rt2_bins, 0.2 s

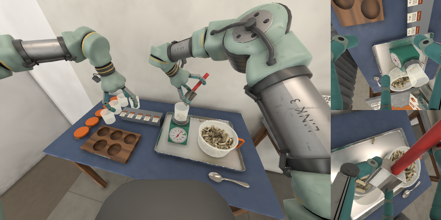R 608 -129 1080, 24 -63 -74, -89 -45 10, 84, tips 0 -15 148, 62 34 146, -53 38 146. L 514 185 1069, 10 -15 -98, 99 13 9, 96, tips 0 56 147, 48 -28 147, -49 -28 147. Base. Head 0 40. Camera 112 2 1368, 76 0 -65, 0 -100 0

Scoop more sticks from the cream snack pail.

0 117 115 138 128 129 110 130 128 128 128 128 128 128 128 128 128 128 128 128 128 128 128 82 128 128 128 128 128 128 128 128 128 128 128 128 128 128
